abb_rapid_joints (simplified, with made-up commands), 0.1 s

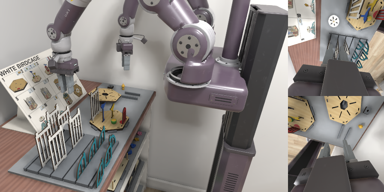R joints 5 26 25 110 0 18 -35, 398 -217 209, 1 0 -100, 50 -87 0, 40. L joints -8 44 19 77 1 41 -82, 521 120 210, -2 0 -100, -100 0 2, 20. Torso joints 862. Base. Camera 29 847 625, 22 -86 -46, -96 -27 4
T_ROB_R: MoveAbsJ [4.8,26.1,25.5,109.8,0.2,18.1,-34.8], v10, fine, tool0;
T_ROB_R: g_MoveTo 40.1;
T_ROB_L: MoveAbsJ [-8.4,44.1,18.9,77.1,0.6,41.1,-82.3], v10, fine, tool0;
T_ROB_L: g_MoveTo 20.2;
Set_torso [862.1];
Set_base [0.0,0.0,0.0];

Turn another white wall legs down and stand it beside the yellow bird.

T_ROB_R: MoveAbsJ [4.8,26.2,25.5,109.8,0.0,18.1,-34.6], v10, fine, tool0;
T_ROB_L: MoveAbsJ [-2.9,48.4,17.3,72.4,0.5,43.6,-87.6], v300, fine, tool0;
